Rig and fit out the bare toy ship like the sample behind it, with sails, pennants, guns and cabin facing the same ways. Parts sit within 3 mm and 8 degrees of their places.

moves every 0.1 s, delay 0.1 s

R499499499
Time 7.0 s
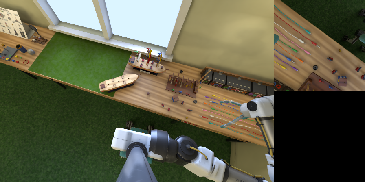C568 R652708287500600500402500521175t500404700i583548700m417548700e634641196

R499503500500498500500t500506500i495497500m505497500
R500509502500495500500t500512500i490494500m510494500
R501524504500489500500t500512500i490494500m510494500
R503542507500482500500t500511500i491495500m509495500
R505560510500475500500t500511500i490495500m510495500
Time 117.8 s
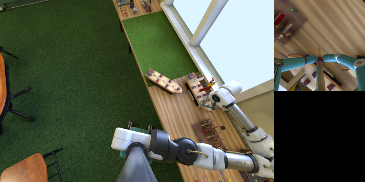C568 R620725313500600499445501584012t500490700i511507701m489507701e643652225

R447500566501492501500e496502582
R447501567501492500500
R446501567501492500500
R446502567501492500500
R446503566501492500500
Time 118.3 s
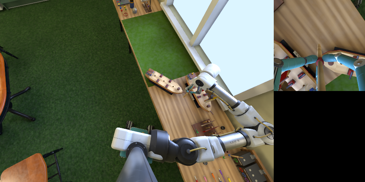C568 R601726337500600499437500578012t500490700i511507701m489507701e641654259

R447504566501493500500
R447506566501493500500e463505571
R448509566501493500500e459504567
R449513564501492500500
R452517559501493500500
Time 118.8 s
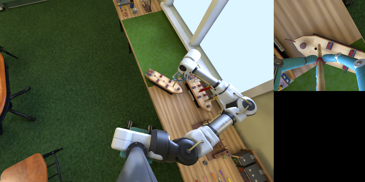C568 R579728367500600499429500570012t500490700i511507701m489507701e628656290

R463520545501494500500
R475520529
R487514514
hold
hold
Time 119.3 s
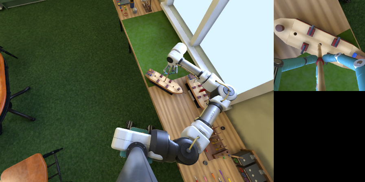C569 R566736383500600499424500565012t500490700i511507701m489507701e615660306

hold
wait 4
R498498498
hold
hold
R499499498
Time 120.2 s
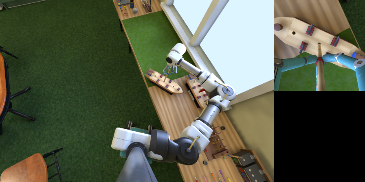C569 R565737384500600500424500565012t500490700i511507701m489507701e614660306

hold
R499499499
R499500499
R499504500
R498510501
R498514501
R498515501
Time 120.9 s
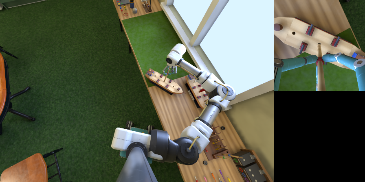C568 R565738384500600500424500565012t500490700i511507701m489507701e614661306

R499514500
R499512499
hold
hold
hold
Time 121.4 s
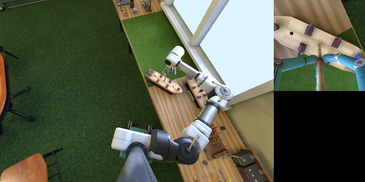C569 R565744384500600500424500565012t500490700i511507701m489507701e614664306

hold
R500505498
R501511497
R501516497e501504499
R500516498e501505498
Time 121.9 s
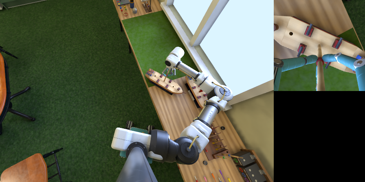C568 R566746384500600500424500565012t500490700i511507701m489507701e614665306

R499511498
hold
hold
R499500499
hold
hold
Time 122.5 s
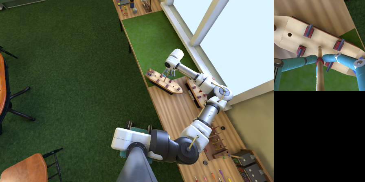C568 R566750384500600500424500565012t500490700i511507701m489507701e614665306

hold
Rt500501499i497498499m506495498
Rt500501500i499499500m502498500
Rt500499500i501500500m499500500
R499497499i501501500m499501500
R499490499t500499500i502501500m498501500
